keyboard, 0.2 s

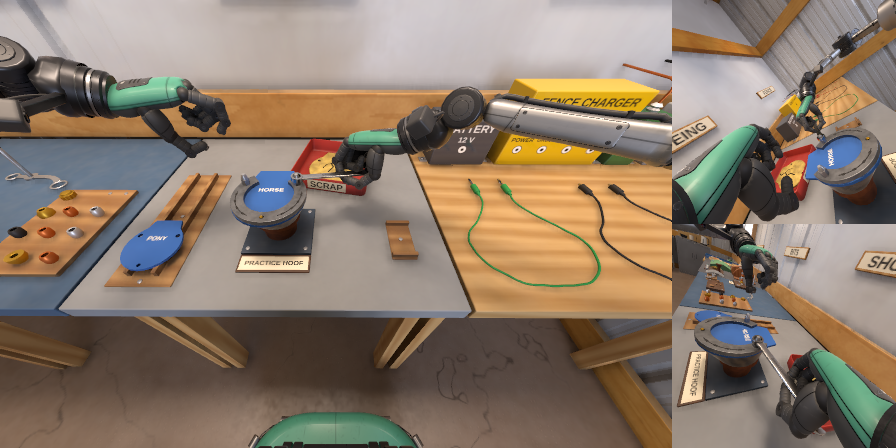R 21 272 359, -36 92 -11, -74 -22 64, 0, tips 17 43 106, 19 52 108, 6 45 62, -10 44 56, -22 42 51. L -202 187 365, 51 84 17, -80 54 -26, 16, tips 17 -25 106, 17 -69 108, 6 -44 74, -10 -40 66, -22 -39 59. Base. Head 0 34. Camera 371, 0 73 68, 100 0 0

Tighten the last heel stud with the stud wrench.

R> s4 k2 e7 j1 thumb 0 4 -2 index 0 -3 -2 L> x1
